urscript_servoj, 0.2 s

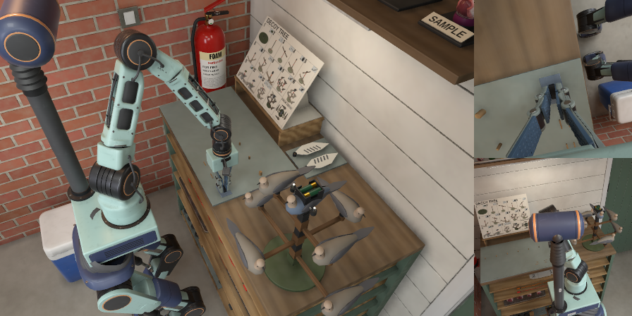R joints -43 26 -42 133 33 32 65, 375 32 33, 0 0 -100, -100 0 0, 11. Torso joints 328. Base. Camera 35 -785 1092, 30 63 -72, 90 -43 0
servoj([-0.7488, 0.4515, -0.7315, 2.3170, 0.5801, 0.5524, 1.1308])
rq_move(235)
set_torso([0.328])
set_base([0.000, 0.000, 0.0000])

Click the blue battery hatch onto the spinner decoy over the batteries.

servoj([-0.8017, 0.4000, -0.7938, 2.3054, 0.5031, 0.6051, 1.1771])
rq_move(255)
set_base([0.000, 0.000, 0.0001])
